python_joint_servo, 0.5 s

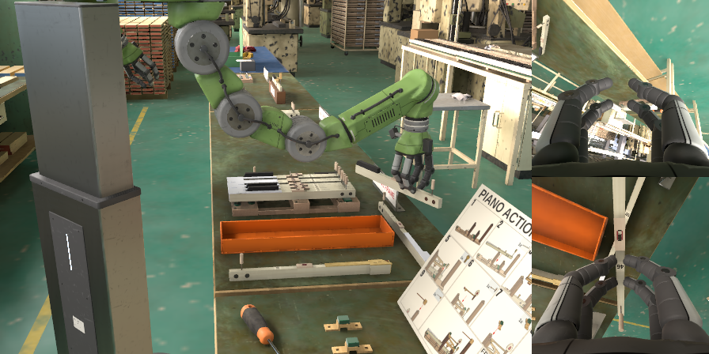R joints 40 27 26 64 111 158 93, 486 -534 145, 1 -2 -100, 93 -37 2, 6, tips 19 -11 146, 18 11 146, -18 11 146, -18 -11 145. L joints 52 -3 80 55 149 160 -7, 467 461 311, 52 -24 -82, 3 96 -26, 21, tips 18 18 146, 18 -19 147, -18 -19 146, -18 19 146. Torso joints 722. Base. Camera -759 -1057 634, 73 59 -34, 63 -78 0
right.servo_j([0.693, 0.477, 0.458, 1.120, 1.936, 2.759, 1.620])
right.gripper.move(0.006)
right.move_thumb(0.019, -0.011, 0.146)
right.move_index(0.018, 0.011, 0.146)
right.move_middle(-0.018, 0.011, 0.146)
right.move_ring(-0.018, -0.011, 0.145)
left.servo_j([0.908, -0.058, 1.404, 0.968, 2.595, 2.788, -0.122])
left.gripper.move(0.021)
left.move_thumb(0.018, 0.018, 0.146)
left.move_index(0.018, -0.019, 0.147)
left.move_middle(-0.018, -0.019, 0.146)
left.move_ring(-0.018, 0.019, 0.146)
torso.move(0.722)
base.move(0.000, 0.000, 0.000)

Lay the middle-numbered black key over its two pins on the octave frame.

right.servo_j([0.398, 0.120, 0.863, 1.108, 1.816, 2.881, 1.253])
right.gripper.move(0.000)
right.move_thumb(0.018, 0.016, 0.130)
right.move_index(0.018, -0.027, 0.120)
right.move_middle(-0.018, -0.026, 0.120)
right.move_ring(-0.018, 0.026, 0.122)
left.servo_j([0.909, -0.057, 1.403, 0.967, 2.597, 2.788, -0.123])
left.move_thumb(0.018, 0.019, 0.146)
left.move_index(0.018, -0.019, 0.146)
